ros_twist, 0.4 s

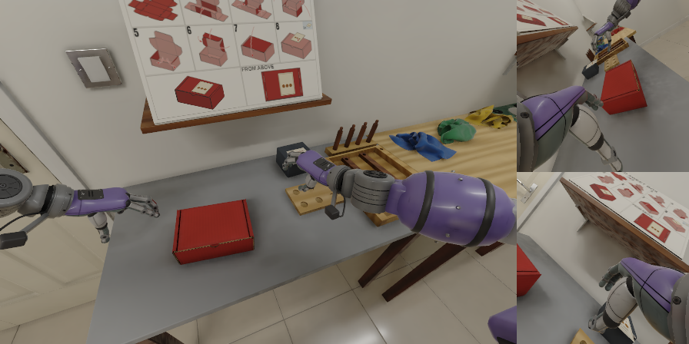R 544 -232 139, 55 14 -83, 76 32 56, 59, tips 15 6 124, 24 79 125, 6 81 125, -10 40 66. L 513 211 107, 4 -11 -99, -35 93 -11, 96, tips 15 13 123, 24 -106 124, 6 -107 126, -10 -40 66. Base. Head -15 42. Camera 163 -22 531, 72 -19 -67, -26 -97 0

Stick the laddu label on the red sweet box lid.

right_twist: {linear: {x: 0.136, y: -0.182, z: -0.011}, angular: {x: 0.15, y: -0.20, z: -0.52}}
right_gripper: {position: 0.033}
right_thumb: {thumb_x: -0.001, thumb_y: 0.030, thumb_z: 0.001}
right_index: {index_x: 0.000, index_y: -0.015, index_z: 0.000}
right_middle: {middle_x: 0.000, middle_y: -0.016, middle_z: -0.001}
right_ring: {ring_x: 0.000, ring_y: 0.000, ring_z: 0.000}
left_twist: {linear: {x: 0.000, y: 0.000, z: 0.000}, angular: {x: 0.00, y: 0.00, z: 0.00}}
left_gripper: {position: 0.095}
left_thumb: {thumb_x: 0.000, thumb_y: 0.000, thumb_z: 0.000}
left_index: {index_x: 0.000, index_y: 0.000, index_z: 0.000}
left_middle: {middle_x: 0.000, middle_y: 0.000, middle_z: 0.000}
left_ring: {ring_x: 0.000, ring_y: 0.000, ring_z: 0.000}
cmd_vel: {linear: {x: 0.000, y: 0.000}, angular: {z: 0.000}}
head: {pan: 0.00, tilt: 0.00}
